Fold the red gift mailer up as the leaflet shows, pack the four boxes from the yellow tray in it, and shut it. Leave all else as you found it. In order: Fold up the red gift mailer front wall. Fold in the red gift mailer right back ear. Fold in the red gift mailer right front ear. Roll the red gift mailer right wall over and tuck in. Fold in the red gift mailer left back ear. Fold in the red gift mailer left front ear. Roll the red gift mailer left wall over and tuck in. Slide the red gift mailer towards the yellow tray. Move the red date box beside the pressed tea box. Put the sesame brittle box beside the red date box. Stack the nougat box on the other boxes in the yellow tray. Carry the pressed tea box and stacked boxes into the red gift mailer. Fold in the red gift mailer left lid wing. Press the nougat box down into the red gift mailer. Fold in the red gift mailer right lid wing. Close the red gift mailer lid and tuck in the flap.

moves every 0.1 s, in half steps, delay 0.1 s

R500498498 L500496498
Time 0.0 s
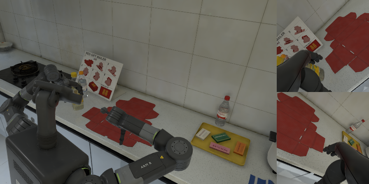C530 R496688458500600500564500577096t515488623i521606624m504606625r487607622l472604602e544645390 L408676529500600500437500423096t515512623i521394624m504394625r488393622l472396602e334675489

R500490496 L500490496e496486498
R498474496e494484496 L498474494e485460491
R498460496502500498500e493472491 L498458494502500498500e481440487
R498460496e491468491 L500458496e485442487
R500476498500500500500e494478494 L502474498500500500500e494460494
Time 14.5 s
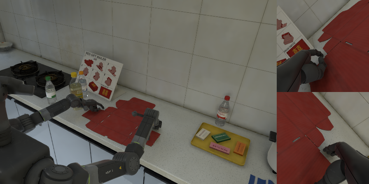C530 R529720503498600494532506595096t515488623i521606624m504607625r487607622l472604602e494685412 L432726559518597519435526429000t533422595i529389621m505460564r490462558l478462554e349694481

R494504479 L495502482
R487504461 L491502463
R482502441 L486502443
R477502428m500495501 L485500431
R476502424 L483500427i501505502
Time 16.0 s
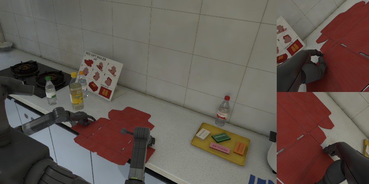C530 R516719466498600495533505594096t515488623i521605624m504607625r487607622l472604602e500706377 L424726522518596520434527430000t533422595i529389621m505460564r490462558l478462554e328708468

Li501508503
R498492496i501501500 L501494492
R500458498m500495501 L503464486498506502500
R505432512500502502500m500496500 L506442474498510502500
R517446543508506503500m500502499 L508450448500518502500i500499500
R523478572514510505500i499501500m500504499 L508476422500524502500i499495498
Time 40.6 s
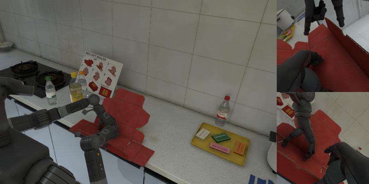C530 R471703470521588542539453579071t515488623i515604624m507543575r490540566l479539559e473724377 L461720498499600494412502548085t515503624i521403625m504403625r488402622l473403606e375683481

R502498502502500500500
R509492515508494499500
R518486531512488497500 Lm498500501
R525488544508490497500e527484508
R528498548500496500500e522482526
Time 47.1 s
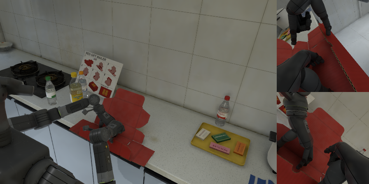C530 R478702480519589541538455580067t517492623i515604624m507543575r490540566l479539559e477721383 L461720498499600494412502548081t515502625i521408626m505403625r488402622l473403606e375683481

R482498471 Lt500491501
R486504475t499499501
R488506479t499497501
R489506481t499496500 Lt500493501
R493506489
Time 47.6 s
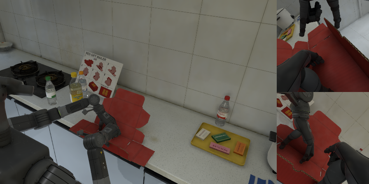C530 R473702472520588543538453579068t516490624i515604624m507543575r490540566l479539559e475723376 L461720498499600494412502548081t515502625i521409626m505403625r488402622l473403606e375683481

R496502496 Li500499500
Lt500494501
hold
Lt500492501
Lt500491501i500501500
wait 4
Lt500492501
Lt500493501
Li500499500
hold
hold
R502496500498498500500t500502500i500499500 Lt500492501i500501500
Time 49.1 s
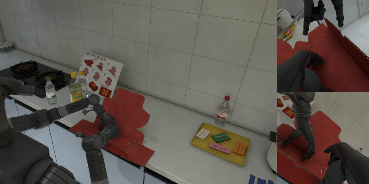C530 R472702471520588543538453580070t515488623i515604624m507543575r490540566l479539559e475724376 L461720498499600494412502548081t515502625i521408626m505403625r488402622l473403606e375683481

R513474493490488503500t500511501i500494501 Lt500491501
R525452484481478507500t500516501i500489500 L496518500500498502500
R540456479479472506500t500515501i500492500
R550474478482468505500t499507500i500494498 L496518500500500500500
R564486479486466503500t499506500i500493499 Lt500493501i500499500
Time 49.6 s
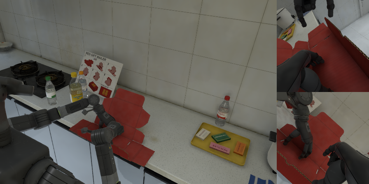C530 R478695467511593534525464590047t516505624i515591626m507543575r490540566l479539559e484718380 L461720498499600494412502547081t515502625i521409626m505403625r488402622l473403606e375683481

R572488481488464503500t500513500i500491501m500500498 L496518500502500500500
R577490484490464503500t500503500i500498500m500500499
R583492486490464501500t500507500i500492500 L496518500
R585496494492464501500t500496500i500501499 L496518500500498500500t500492501i500501500
R584498504494464502500
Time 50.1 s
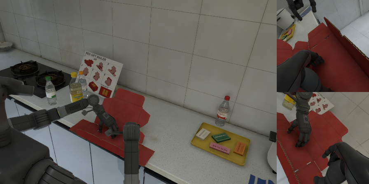C530 R500692462498597525492475596033t515514624i515580625m507543574r490540566l479539559e502705372 L461720498500600497412501547081t515502625i521408626m505403625r488402622l473403606e374684481

R585510520494464500500i500504500 L496518500500500500500
R590520537496466498500 L496518502500500500500
R582534550496470498500
R578542558498474498500 L496518502500498500500t500493501i500499500
R566550561498480498500 L496518500502498498500
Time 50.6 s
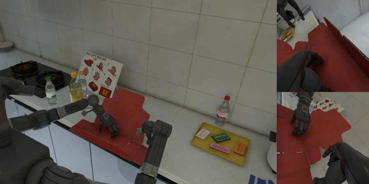C530 R521698470492598520466478592039t515510624i515585625m507543574r490540566l479539559e507697379 L461720498500600498412501547081t515502625i521409626m505404625r488402622l473403606e373684481

R547552564498488498500
R511550563 L494516502
R482544559500498498500 L494516502500500500500
R461532535
R455520509 L494516502502498498500
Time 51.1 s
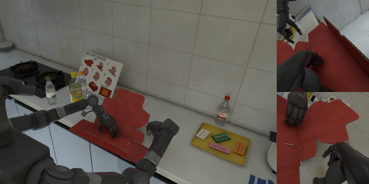C530 R525711486490598519458479588039t515510624i515585625m507543574r490540566l479539559e504691395 L461720498501600499412501547081t516503625i521408626m506404625r488402622l473403606e372685481

R457510481 Lt499492501
R461504463500502500500 Lt499491501i500501500
R462500451500508500500 L496516500500498498500
R458502449500514500500
R454506448498520500500i502498500 L496516502502500498500t500491501m499502500
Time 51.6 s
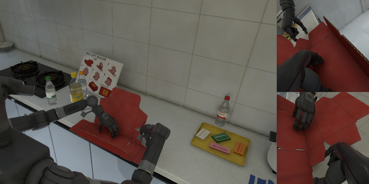C530 R516711478492598520462479590040t515510624i514586625m507543574r490540566l479539559e503699386 L461720498502600501411501546081t515502625i521408626m505404625r488402622l473403606e371685481

R449504456498522500500 L496516502t500492501
R442502472498524502500i501498500
R435500487498526502500e471534480 L496516502500498498500t500494500i499500500
R433498507498530500500i501498501 Lt500495500
R434496523496534500500 L496516502502498498500t500496500i499499500m499500500
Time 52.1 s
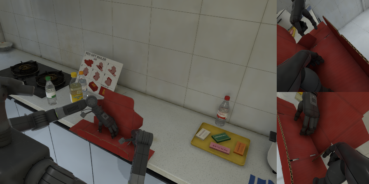C530 R500712471497598520487479597039t515509624i515584625m507543574r490540566l479539559e496710373 L461720498503600503412501547081t515502625i521407626m504405625r488402622l474403606e371686481

R441494534492534499500 Lm500499500
R447494542488532499500 L498516502502498498500t500497501i500498500
R460500547486530501500 Lt500498500
R472508550488528501500 L496516502502500498500t500498500
R483512545492522499500i500501500 Lt499499500i499497499
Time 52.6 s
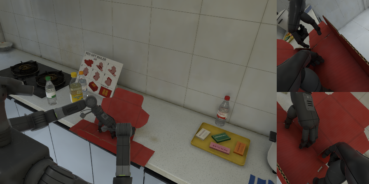C530 R489712481501599511516489598038t515509624i516582626m507543574r490540566l479539559e489711388 L461720498504600505411502546082t516502624i522407626m504404625r488402622l473403606e370686481

R491512537494516500500i500502499 L498516500502500498500m500499500
R498512532496512500500
R500510526496508500500i500503499 L496514502500498498500
R500498500500504500500 L496514502500498498500
R498480474504502498500i499503500 L496514502502500496500
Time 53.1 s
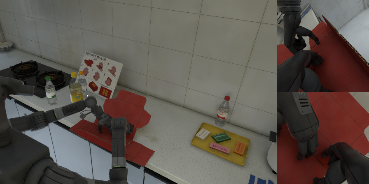C530 R488715488502600507525493597038t515510624i516583625m507543574r490540566l479539559e485710395 L462720498505600506411501546084t516504624i521405625m504404625r488402622l473403606e370687481

R503470460506500498500 Lt499498500
R511468459506498498500 L494514502
R521472461506494498500i500501501 L494514502500500498500
R524476468506490498500i500500501
R518484479i500499500 L496514502500500496500
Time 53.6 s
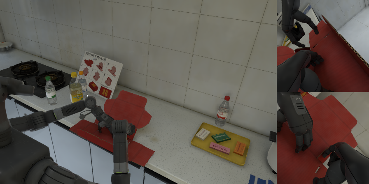C530 R492708478503599513522486597040t515509624i515586626m507543574r490540566l479539559e490711387 L461720498505600508411501546085t516503624i521404625m504403625r488402622l473403606e369687481

hold
hold
R498498502 Lt499498501
hold
hold
L494514504498500498500
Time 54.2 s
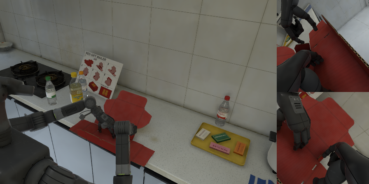C530 R492707477503599514521486597039t515509624i515584625m507543574r490540566l479539559e491711386 L462720498506599509411501546085t516504624i521404625m504403625r488402622l473403606e369687481

hold
hold
R501464486500494500500t500504500i500494500
R507434466502488498500
R513444439504478496500t500504500i500495500
R516472415504468496500t500504500i501497500
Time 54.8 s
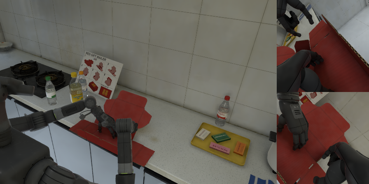C530 R494698470503599516512484598033t515513624i515579625m507543574r490540566l479539559e495708383 L462720498506599509411501546084t517503625i521404625m504403625r488402622l473403606e369687481

R515490405506464494500i500498500
R507496408506464494500i500497500e513512409
R494506415506464494500t501511499i501488499m500500498r500501498l500500499e501514412 L494514502
R486512421506462494500t500502500i500498500m499500500r500501500l500499500e492514413
R485520431508464495500t500499500i500503500r500500501l500500501
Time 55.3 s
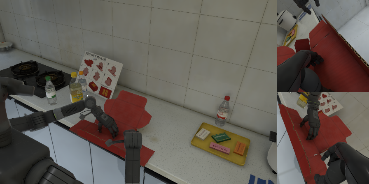C530 R495698447502597523479478595020t516521624i516570625m506543573r490541565l479539559e498710360 L462720498506599509411501546085t516503625i521404625m504403625r488402622l473403606e368687481

R486526441508464495500m500500502l500500501
R491536461509464493500
R495546482507466492500
R498562494507472490500
R500568502507478490500e466522477
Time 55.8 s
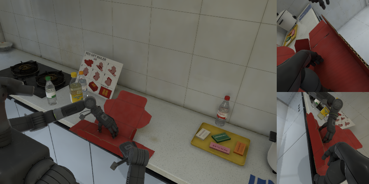C530 R493708438501595531450473583028t515517624i515576625m506543575r490540566l478539560e492714345 L462720498506599509411501546085t516503625i521404625m504403625r488402622l473403606e368687481

R501558514507488492500
R506540527506498496500
R513524535504504498500
R517508541502510500500
R517498543502518504500
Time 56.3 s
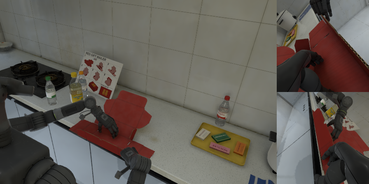C530 R496718444503593535447471580028t515517624i515576625m506543575r490540566l478539560e488717346 L462720498506599509411501546085t516503625i521404625m504403625r488402622l473403606e368687481

R513496541501526508500
R503490538497532510500
R491486535495534514500
R484482533491534513500i499503501 Lt500497500
R480484529489534511500
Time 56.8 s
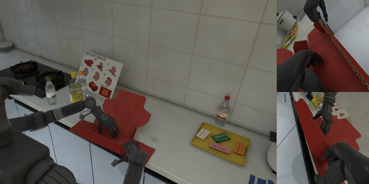C530 R496716454503595531474471592027t515517624i515574625m506543575r490540566l478539560e486720357 L462720498506599509411501546085t515504624i520403625m504403625r488402622l473403606e368687481

R478484526487534509500e486508551
R476486524487532507500i500504500
R474486526485534507500
R470486524485534507500 Lt500497501
R464486521486534505500 Lt500498501
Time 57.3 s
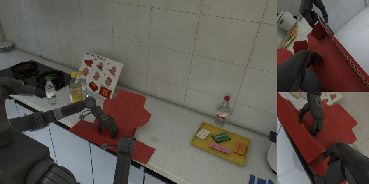C530 R490713460503598519506481598028t515517624i515578626m506543575r490540566l478539560e482721370 L462720498506599509411501546086t515504624i520403625m504403625r488402622l473403606e368687481

R458486519488534505500
R454486519488534505500
R453488517488532503500
R467492512492520501500i500500499 Lt500496500i501501500m500501500
Lt500495501i500502501
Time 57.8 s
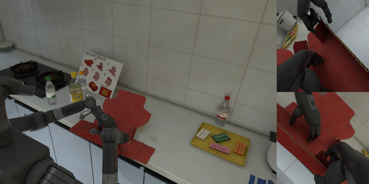C530 R481710464503600509533491594029t515517624i515579626m506543575r490540566l478539560e477721383 L462720498506599509411501546085t515504624i521404625m504403625r488402622l473403606e368687481

Ri501499499
R500500498500500500500i501499500
Lt500497500i500501500
Rt500501500i500501501 Lt500492501i500503500m500501500
R496498502t500507500 Lt500490501i500504500m500502500
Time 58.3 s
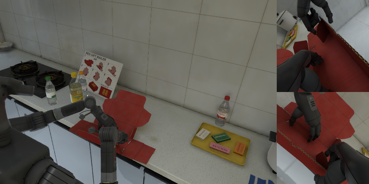C530 R480710464503600508534491594029t515517624i515579625m506543575r490540566l478539560e476721384 L461720498506599509411501546084t515504624i521404626m504404625r488402622l473403606e368687481

R494498504t500512500 Lt500492501i500503500m500501500
R494498506t500506500i500498500 Lt500494501i500502500
R494498506t500509498i501485498m500500498r500500498l500500498 Lt500496500i500501500m500499500
R494498506500498498500t502521493i503471493m500500497r500500497l501500497
R492498505t503528489i504468490m500500497r500500497 Lt500497500i501500500
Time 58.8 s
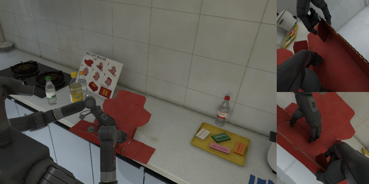C530 R479710465503600508534491594010t515530623i516566624m506543573r490540565l479539558e476721385 L461720498506599509411501546083t515503624i521405625m504405625r488402622l473403606e368687481

R493496508t503517494i502488497m500500497r500500497l501501497 Lt500498501m500499500
R493496508t502512496i500497500m500500497r500500497e508494505
Rt503515495i501493498m500500497r500500497l500500498e510494503 Li500499500
Rt503516494i501490496m500500497r500500497l500500498
Rt503516494i502487496m500500497l500500498
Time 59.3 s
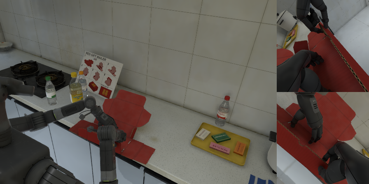C530 R479710466503600508534491594000t515540621i516558622m507544569r490540561l479540555e477720386 L462720498506599509411502546084t515504624i521406625m504404625r488402622l473403606e368688481

Rt503512496i502489497m500500497r500501497l500501498 Lt500498500
R496496504500498500500t502509498i501492498 Lt500495500i500503500m500502500r500508500l499505502
R500498502t501504499i500497499m500500501r499500500 Lt500482501i500510501m500506500
R506500498500496500500t500500499i500501499r500499502l500499501 Lt501466500i500518501m500510500
R512500497500496500500t500500499 Lt503449494i500527499m500513499
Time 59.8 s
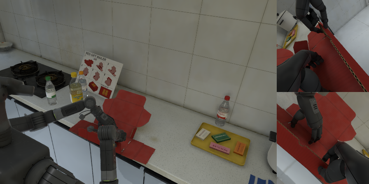C530 R479710466503600508532491594000t515539622i516559623m507544567r490540558l478540553e477720385 L461719498506599509411502546074t514499625i521410626m504410625r488410622l473410609e368688481

R516500499500494500500t500499499i500502499 Lt503453493i500524498m500511499
R520500499500492500500t499498500i500502500 Lt504466491i500512498m500508499
R522500498500490500500t499496500i500505501m500500501 Lt499521503i501491501m500500501r500509500l500501500
R522498496500488500500t498484501i499514502m500500502r500500502l500500503 Lt498532506i501486502m500499501l499505500
R518498495500490500500t498475501i499520502l501500504 Lt498533504i501477501m500493500r500501500l499499500
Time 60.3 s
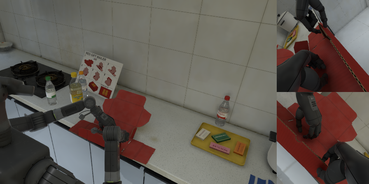C530 R483710465503600508526491596006t516533622i516564623m507544568r490540560l478540554e480719384 L462720498508599508411503546027t516467622i521430624m504420625r488415622l473413610e368688481

R510500499500494500500t499467501i499522502m499500505r500500502 Lt500530501i501476499m500491500r500493500l499493498
R502500500i500521501m499500505r500500502l501499502 Lt501530500i500481498l500492498
Rt500484500i500519500m500500504r500500502l500500502 Lt501530500i500498500l500496499
Rt500490500i500517498r500500502l500500502 Lt502526498i499506501
Rr500500502 L498498502500500498500t502521498i500508501
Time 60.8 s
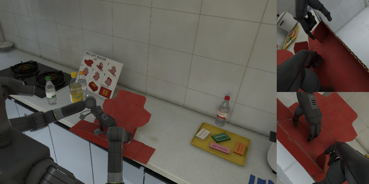C530 R485710465502600508522491597063t514494624i515601625m506543574r490540564l479539559e482718382 L462719498507599509411502546075t513498624i521406625m504411625r488410622l473409609e369688481

Ri500504499 Lt503514498
Rt501499500i501499500r500500502 Lt501496501
Ri500497501r500501501 Lt499487502
Lt499486502
R500498498
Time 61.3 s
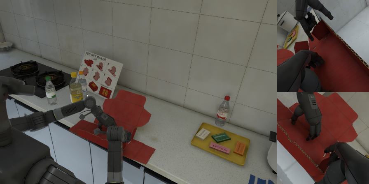C530 R485710465502600508522491597067t515491624i515603625m506543574r491540566l479539559e482719382 L462719498508599509411503546074t515500624i521410625m504411625r488410622l473410609e368688481

L498498498
L496504498
R500498496500498500500 L492512497498500502500t500499500
R505498492500494500500 L490516497
R513498491500488500500 Lt501499500
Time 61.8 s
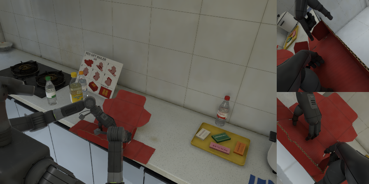C530 R486710464502600508520491598067t515491624i515602625m506543574r491540566l479539559e482718382 L462719498507599508411502546070t513496624i521410625m504411625r488410622l473410609e368688481

R519500489500486500500 Lt503499500
R521500488500484500500 L496516502498498500500
R519500487500484500500 L494492500t504499500
R519498489500484500500 L494450500t505499500
R519498491498484500500 L496410502496496496500
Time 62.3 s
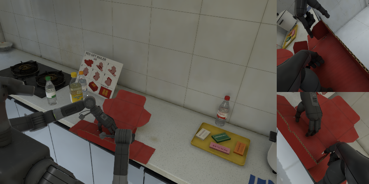C530 R490710462501600508508491599067t515491624i515602625m506543574r491540566l479539559e486717378 L461718498506599508411501546069t515495624i521410625m504411625r488410622l473410609e368688481

R519496491498484500500 L492396505494486496500t500501500
R519498491500486500500 L487414509490476497500t498501500
R518498495500486500500 L485432513486470497500
R518502495498484500500 L487448515486468497500
R520500496498484500500 L487456515486466495500
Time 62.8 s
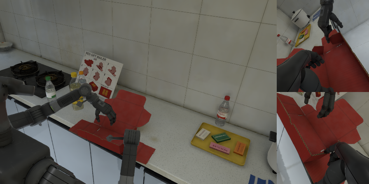C530 R496711460500600507492493599067t515491624i515602625m506543574r491540566l479539559e491714376 L459696500508600501404508525070t515495624i521411625m504411625r488410622l473410609e366680486

R520500496498484500500 L489462515486466495500
R520500498498486500500 L491464513486466495500
R518502499500486500500 L495466516486466495500
R518500499500484500500 L497468516486468495500
R518500501498484500500 L499468516486466493500
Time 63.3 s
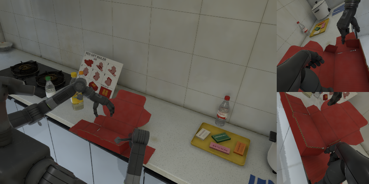C530 R501711460498600506480494598067t515491624i515602625m506543574r491540566l479539559e494712375 L457687504514599492401513496070t515495624i521411625m504411625r488410622l473410609e363680487

R518502501498486498500 L501468516488466493500e492492505
R518504505498486498500 L507470519491466491500
R517502509498484500500 L514470521493466489500
R517502511498484500500 L520472524495466490500
R517502511498484498500 L526474528497466490500
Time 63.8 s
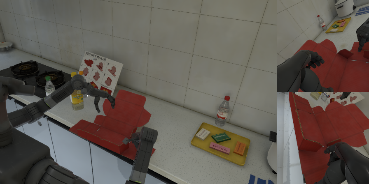C530 R507712461498600504466496594067t515491624i515602625m506543574r491540566l479539559e497708377 L460680509524596489408519465070t515495624i521411625m504411625r488410622l473410609e362678487

R515504513496486498500 L530476532497466490500
R515504515496486498500 L533476537497466488500
R515508517498486498500 L535476541497466488500
R517510517498484498500 L539476547497464488500
R513514513498488498500 L544476555499464490500
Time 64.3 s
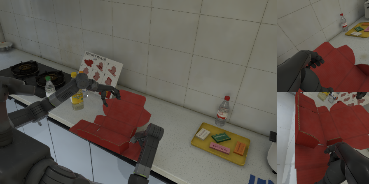C530 R511714465499600501453499588067t515491624i515602625m506543574r491540566l479539559e500704382 L470673519536593495426525438070t515495624i521411625m504411625r488410622l473410609e368675487

R506514506498494500500 L549478564499466490500
R500514502500496500500 L551484572499472490500
R498510500 L548492578501482492500
R498510500 L542506577502490496500e560436478
R498508500 L534534561e550442478
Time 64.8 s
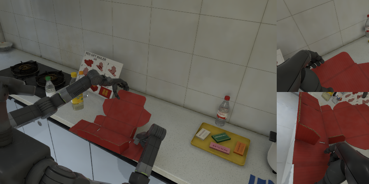C530 R513719467500600500449500586067t515491624i515602625m506543574r491540566l479539559e500703384 L485671540544590502445529422070t515495624i521411625m504411625r488410622l473410609e386662482

R496508500 L519552544e535464483
R496508498 L502556520502498498500e508500495
R496506500 L494546502e490522505
L492526495
R498504500 L496512496
